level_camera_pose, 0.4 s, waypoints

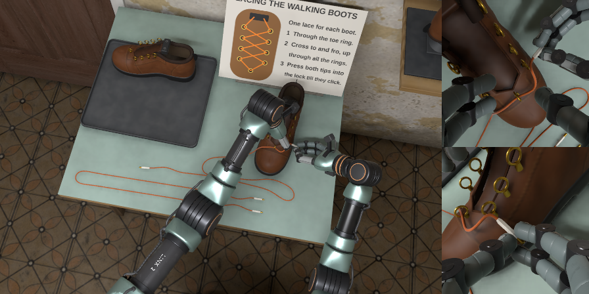R 251 1312 504, -62 60 52, 77 33 54, 0, tips 0 -7 145, 12 7 146, -12 3 145. L 182 1251 520, 26 96 6, 48 -8 -87, 35, tips 0 27 146, 12 -26 146, -12 -25 146. Base. Camera 2144, 1 93 36, 100 -1 0
R563828376438560552577533554000t500500500i500500500m500500500 L546813380526596506548492413035t500500500i500500500m500500500 B500500500

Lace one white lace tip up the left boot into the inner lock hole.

R563827375438560552577533554000t500505498i500494497m500498499 L545812380529595508544494410036i500499500m500499500
